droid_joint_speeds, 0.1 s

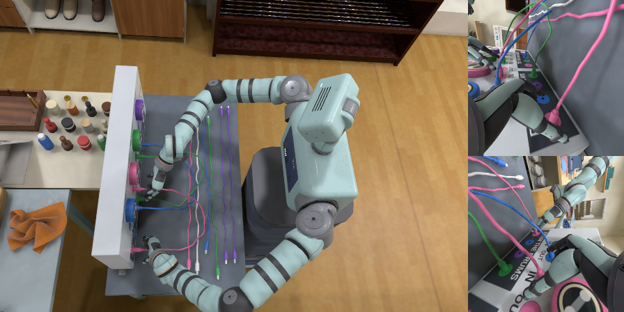R joints 62 30 -56 89 67 -58 -16, 558 25 183, 57 -2 -82, 4 100 0, 55, tips 13 -7 104, 13 85 105, 5 37 62. L joints 73 59 -103 83 -14 9 44, 569 222 72, 58 3 -82, -5 100 0, 55, tips 13 6 104, 12 -85 105, 5 -37 62. Torso joints 310. Base. Camera 414 456 1382, -13 -42 -90, -99 4 12

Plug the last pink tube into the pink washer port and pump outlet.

[-0.24, 0.29, 0.08, 1.13, -0.49, -1.06, 1.62, 0.32, 0.000, 0.000, 0.000, 0.000, 0.000, 0.000, 0.000, 0.000, 0.000, 0.63, 0.30, -0.58, 0.88, 0.59, -1.06, 0.65, 0.32, 0.000, 0.000, 0.000, 0.000, 0.000, 0.000, 0.000, 0.000, 0.000, 0.000, 0.000, 0.000, 0.00]
